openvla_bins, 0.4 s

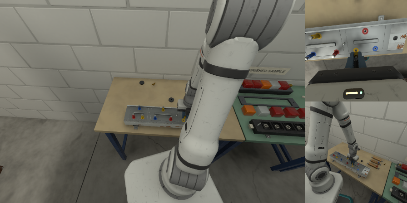R 185 82 746, 0 62 78, 100 6 -5, 11. Base. Head -15 52. Camera 747, 0 -62 -78

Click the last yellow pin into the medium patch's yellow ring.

128 131 131 128 128 128 0 128 128 128 128 128
